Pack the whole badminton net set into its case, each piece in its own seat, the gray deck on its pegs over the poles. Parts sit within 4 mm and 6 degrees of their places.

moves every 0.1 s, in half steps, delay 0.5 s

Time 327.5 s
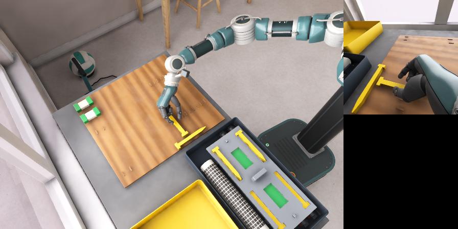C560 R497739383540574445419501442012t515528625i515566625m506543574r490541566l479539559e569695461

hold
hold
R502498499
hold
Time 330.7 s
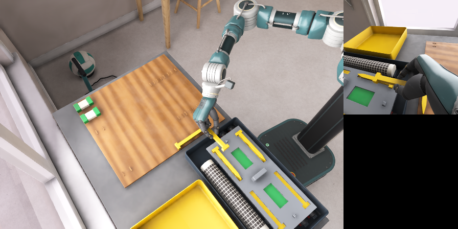C560 R537723354539575446419501442002t515535624i516559625m506545562r490542556l478541551e570683470

R592500435
R592500435
R594500434e489526431
R594502434e491526422
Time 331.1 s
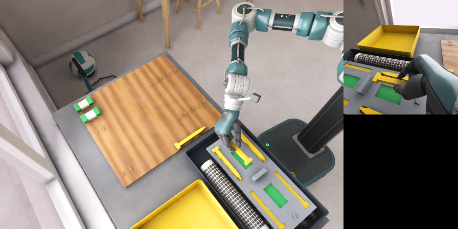C560 R555723341539575447419501442002t515535624i516559625m506545562r490542556l478541551e567685463

R594504434e496530418
R590508436e503534414
R586512441e507534418
R575522449e512534427
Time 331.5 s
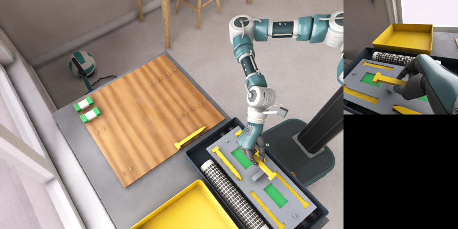C560 R574723327539575447419501442002t515535624i516559625m506545562r490542556l478541551e565690450

R550532466e513532454
R526534481e512528480
R510526494e507516496
hold
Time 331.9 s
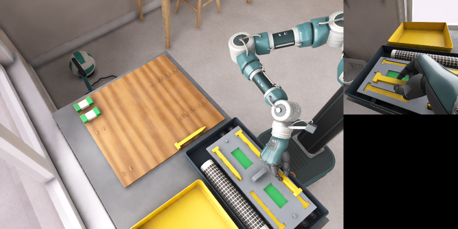C560 R592724315539575447419501442002t515535624i516559625m506545562r490542556l478541551e565697432

R502502499
hold
R502500499t502509497r500501500l500501500
hold
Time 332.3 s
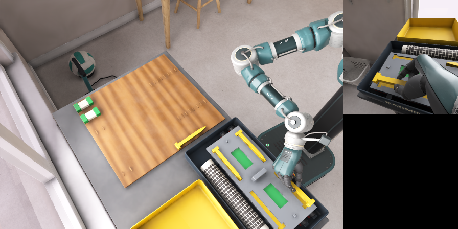C560 R599731310540575447419502442002t515535624i516559625m506545562r490542556l478541551e567702426

hold
R503504501501502502500
R503508501
R504510500502504503500
R502508499502504503500
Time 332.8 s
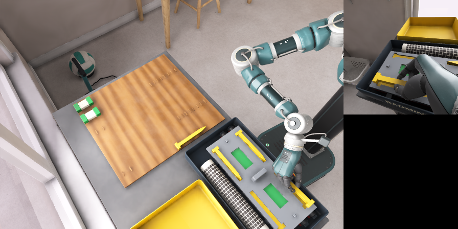C560 R599731310539575447419501442002t515535624i516559625m506545562r490543556l478542551e567702426

R503510498
R502510499501502502500
R502510499
R503508501
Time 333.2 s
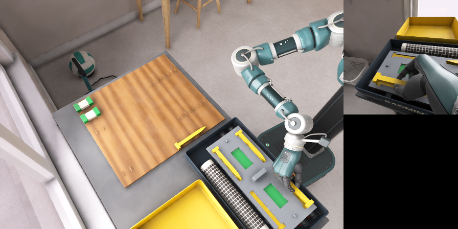C560 R598732310538575447418501443002t516534624i516559625m506545562r490543556l478542551e568703425

R504506500
hold
hold
R502500499
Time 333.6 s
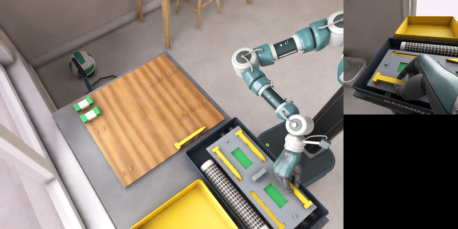C560 R598734310536576447417500444002t516534624i516559625m506545562r490543556l478542551e568704425

hold
hold
hold
hold
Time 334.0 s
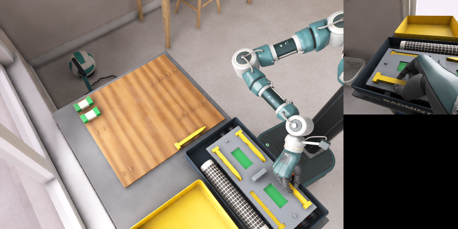C560 R598735310536576447417500444002t516535624i516559626m506545562r490543556l478542551e568705425

R502502499
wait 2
R502502499t500505499i500495499
Rt499500500i500499500
Rt500499500i500501500
R502498499t500498500i500501500
R500486500t500497500i500502500
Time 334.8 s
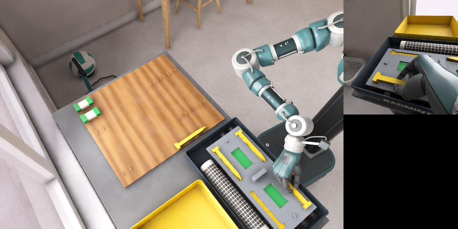C560 R598735310536576447417500444002t516535624i516559626m506545562r490543556l478542551e568705425

R496470505501502502500t500497500i500503500
R477458520500508500500t499496500i499505499m500499504r500498503l501498502e486470519
R452458538500516500500r500499503l500499503
R430466555499530498500m500499508r500498506l501498505
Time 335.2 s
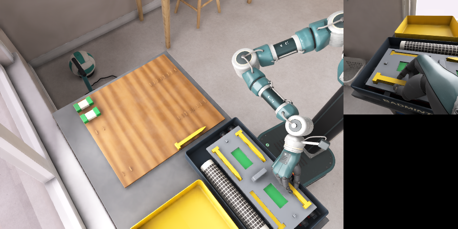C560 R598735310536576447417500444004t516534624i516560626m506545562r490543556l478542551e568705425

R419478564497544499500m500500504r500499505l500499504
R413488566497552499500r500500504e502502554
R413494566497554499500m500500502r500500502l500500502e504502548
R412496565496556500500r500500502e504502541
